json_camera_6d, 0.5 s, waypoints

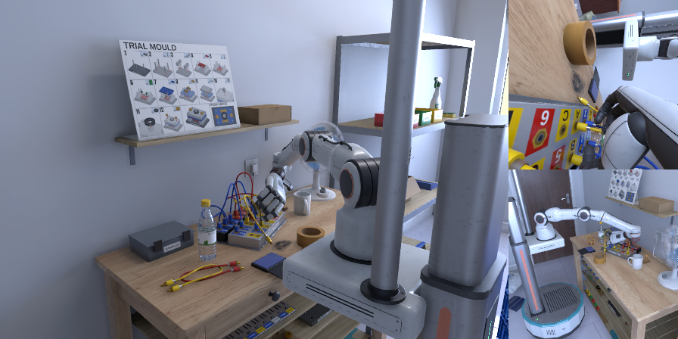R 11 191 1511, -70 71 -12, 39 23 -89, 30, tips 24 31 156, 23 102 158, 9 63 108, -14 57 94, -30 55 85. Base. Camera 641, 0 -97 -25
{"arm": {"position": [0.011, 0.191, 1.511], "rotation": [0.601, 0.668, 0.438, 0.392, 0.231, -0.890], "gripper": 0.030, "thumb": [0.024, 0.031, 0.156], "index": [0.023, 0.102, 0.158], "middle": [0.009, 0.063, 0.108], "ring": [-0.014, 0.057, 0.094], "little": [-0.030, 0.055, 0.085]}, "base": [0.000, 0.000, 0.000]}

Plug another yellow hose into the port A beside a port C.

{"arm": {"position": [0.013, 0.135, 1.500], "rotation": [0.629, 0.689, 0.361, 0.270, 0.242, -0.932], "gripper": 0.030, "thumb": [0.023, 0.030, 0.157], "index": [0.023, 0.102, 0.158], "middle": [0.009, 0.062, 0.106], "ring": [-0.014, 0.057, 0.094], "little": [-0.030, 0.056, 0.084]}, "base": [0.000, 0.000, -0.001]}
